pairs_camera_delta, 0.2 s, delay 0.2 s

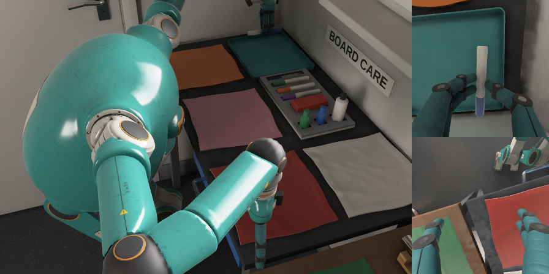R 106 208 881, 0 73 68, -6 -68 73, 126, tips 0 -75 146, 12 74 147, -12 74 147. L 226 -416 1557, 1 74 68, -17 -67 73, 13, tips 0 16 146, 12 -14 147, -12 -13 146. Base. Camera 1622, -1 -73 -68

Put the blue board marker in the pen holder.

L: position x=-2 y=+10 z=-16 rotation rx=-0.3 ry=+12.2 rz=+11.2 grip=-12 thumb thumb_x=+0 thumb_y=-14 thumb_z=-5 index index_x=+0 index_y=+11 index_z=-4 middle middle_x=+0 middle_y=+8 middle_z=-3 | base forward=+0 left=+0 turn_left=+0.0
